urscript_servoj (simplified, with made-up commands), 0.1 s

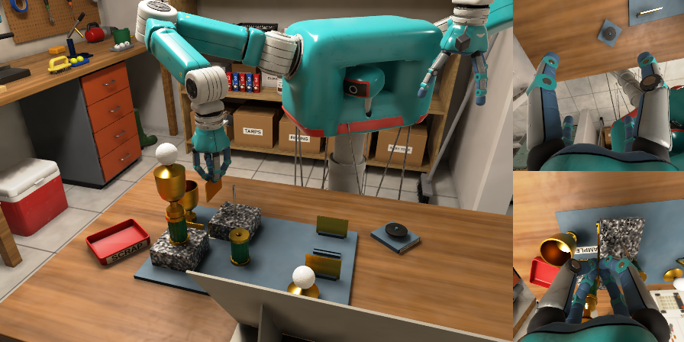R joints 90 118 -103 125 98 -73 15, 279 -506 152, -1 -1 -100, 99 11 -1, 1, tips 0 -7 123, 8 0 122, 0 7 123, -8 0 122. L joints 115 26 -73 75 -66 98 -14, 418 -19 348, 0 0 -100, 0 -100 0, 126, tips 0 73 123, 73 0 123, 0 -73 123, -73 0 123. Torso joints 479. Camera 1047 -614 586, -85 23 -48, 28 96 -2
right: servoj([1.5705, 2.0608, -1.7959, 2.1888, 1.7093, -1.2659, 0.2629])
right: rq_move(252)
right: set_thumb([0.000, -0.007, 0.123])
right: set_index([0.008, 0.000, 0.122])
right: set_middle([0.000, 0.007, 0.123])
right: set_ring([-0.008, 0.000, 0.122])
left: servoj([2.0109, 0.4462, -1.2763, 1.3037, -1.1432, 1.7126, -0.2448])
left: rq_move(0)
left: set_thumb([0.000, 0.073, 0.123])
left: set_index([0.073, 0.000, 0.123])
left: set_middle([0.000, -0.073, 0.123])
left: set_ring([-0.073, 0.000, 0.123])
set_torso([0.479])

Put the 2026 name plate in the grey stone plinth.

right: servoj([1.5159, 2.0288, -1.8363, 2.1851, 1.6632, -1.1772, 0.2526])
right: rq_move(255)
right: set_thumb([0.000, 0.008, 0.112])
right: set_index([-0.014, 0.000, 0.107])
right: set_middle([0.000, -0.016, 0.106])
right: set_ring([0.014, 0.000, 0.107])
left: servoj([2.0109, 0.4467, -1.2762, 1.3047, -1.1431, 1.7126, -0.2443])
